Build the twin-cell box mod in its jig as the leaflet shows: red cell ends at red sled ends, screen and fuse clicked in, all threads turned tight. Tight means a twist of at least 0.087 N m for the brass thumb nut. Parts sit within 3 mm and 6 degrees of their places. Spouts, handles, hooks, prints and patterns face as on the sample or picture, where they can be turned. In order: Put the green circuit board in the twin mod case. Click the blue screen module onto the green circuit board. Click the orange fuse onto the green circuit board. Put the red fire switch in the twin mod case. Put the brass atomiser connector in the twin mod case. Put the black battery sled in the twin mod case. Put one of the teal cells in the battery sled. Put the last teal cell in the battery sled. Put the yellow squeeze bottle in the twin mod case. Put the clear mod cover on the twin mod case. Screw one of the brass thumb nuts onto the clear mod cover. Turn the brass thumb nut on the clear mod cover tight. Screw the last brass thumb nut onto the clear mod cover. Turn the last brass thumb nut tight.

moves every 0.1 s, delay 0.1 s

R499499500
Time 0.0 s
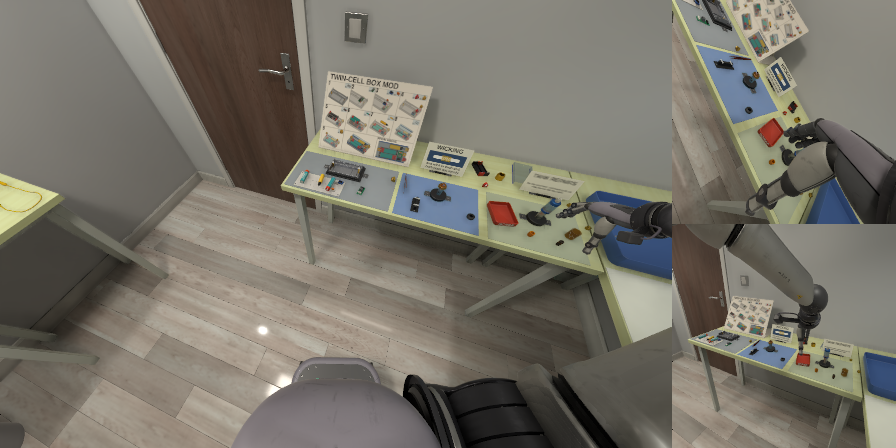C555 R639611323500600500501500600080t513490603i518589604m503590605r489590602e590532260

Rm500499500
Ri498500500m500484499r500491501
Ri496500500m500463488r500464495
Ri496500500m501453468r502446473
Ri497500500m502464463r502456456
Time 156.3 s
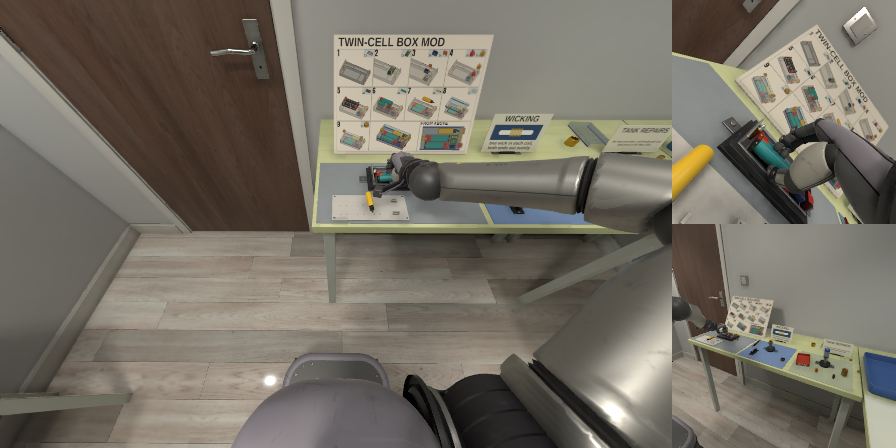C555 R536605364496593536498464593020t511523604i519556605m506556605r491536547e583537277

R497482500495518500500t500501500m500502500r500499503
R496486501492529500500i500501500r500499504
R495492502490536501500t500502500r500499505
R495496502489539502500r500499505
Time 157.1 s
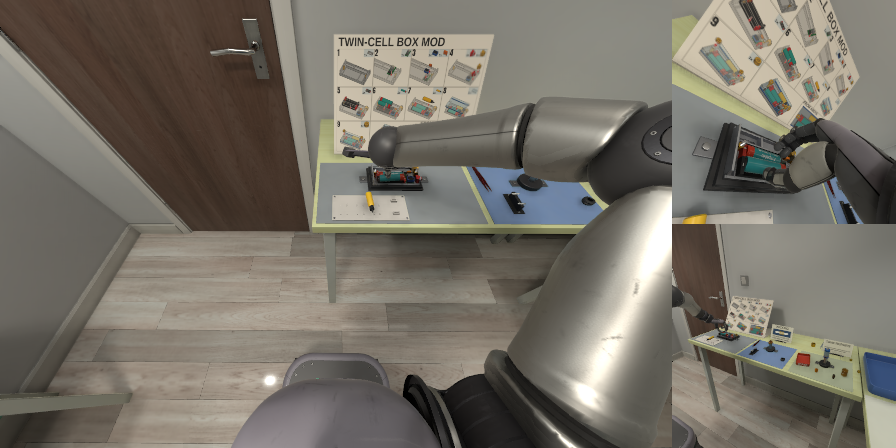C555 R535600364509598516556482581023t513521605i519557605m505558605r492534555e562528285

R496499500492540508500e474515521
R496499500493540509500
R497500500495539510500
R497501500496538510500
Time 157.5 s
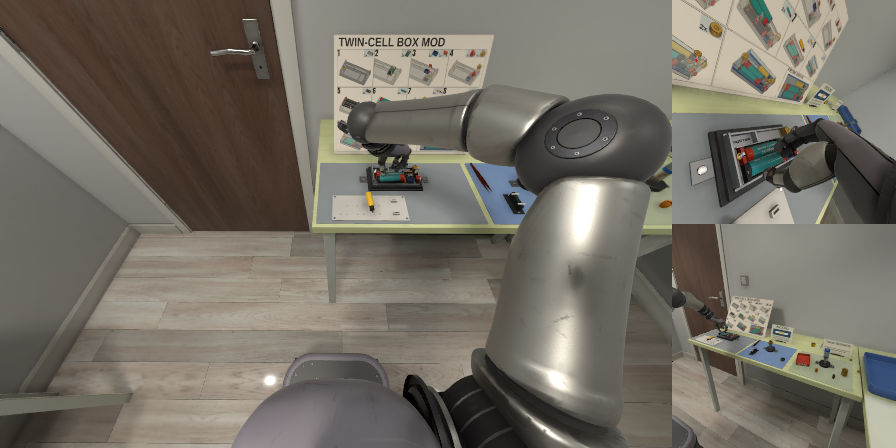C555 R534600364504600503588495546023t513521605i519557605m505558605r492534555e552532292

R498503500498536510500
R498507500499528508500
R499511500499516504500
R499513499
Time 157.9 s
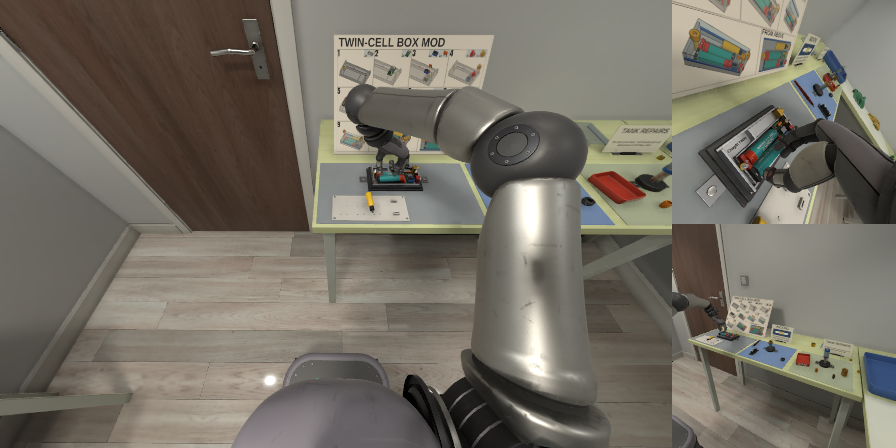C555 R533601364493600500600507505023t513521605i519557605m505558605r492534555e546538297

R499513499500501500500e502508504
R499513499i501500500
R499513499
R498514499m501500501
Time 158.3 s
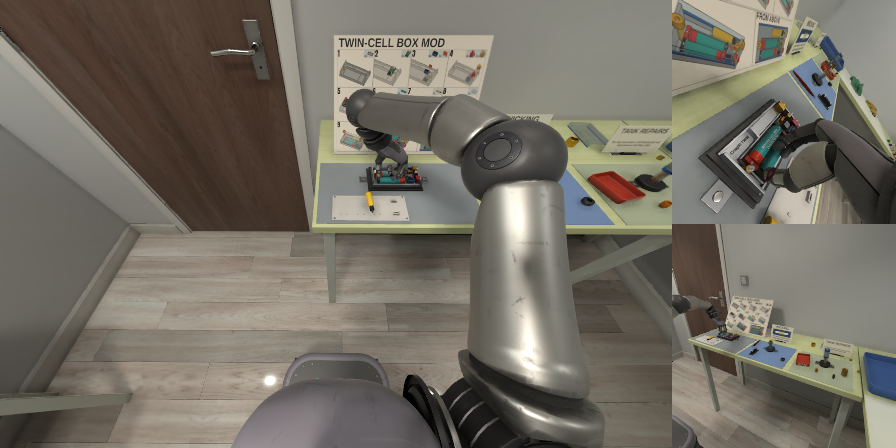C555 R533604365492600501600508499023t513521605i520556605m505557605r492534555e546541299

hold
Ri499502501m501502503
Rm501503503
Ri498502501m501503504
hold
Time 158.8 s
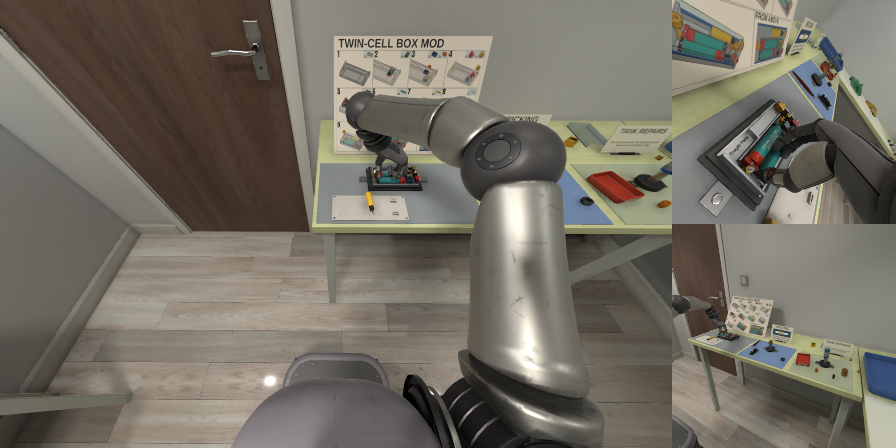C555 R533605365493600502600507499022t513521605i521556605m505555603r492534555e546541299

R497509500i498503501m501504504
R497504500
R497497499i497503500m501505504
R498489498499500499500i497502500m501504504
R498484497499500496500
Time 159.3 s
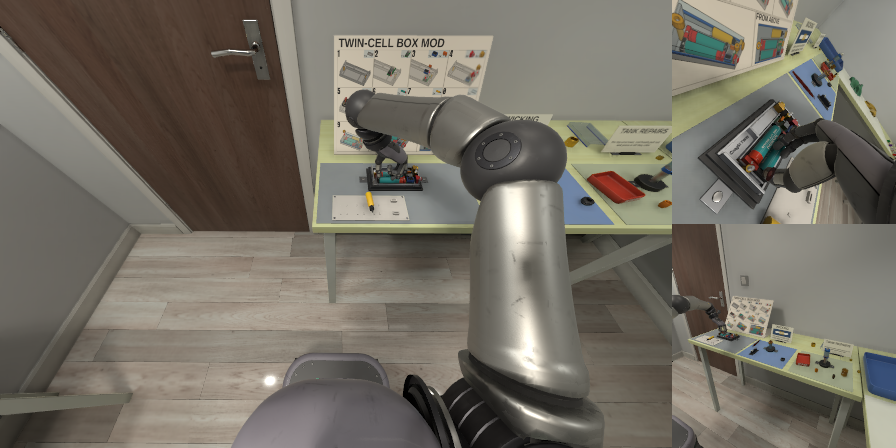C555 R533604365492600501600508500024t513521605i520558606m505557605r492534555e546541299

R499480496500500493500i500499500
R498484495500500493500i501498500m500498498
R499490496
Ri501499500m499498498
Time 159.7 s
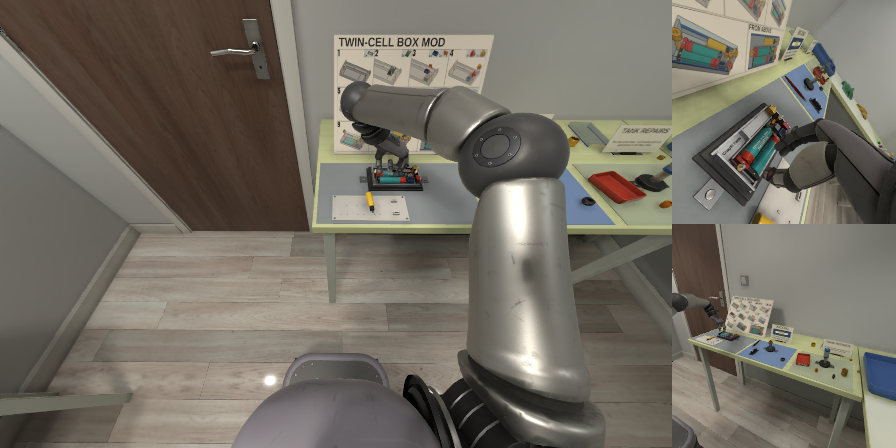C555 R532599363498600500600502499025t513521605i519558606m506560608r492534555e543538297

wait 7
R500500499
hold
hold
hold
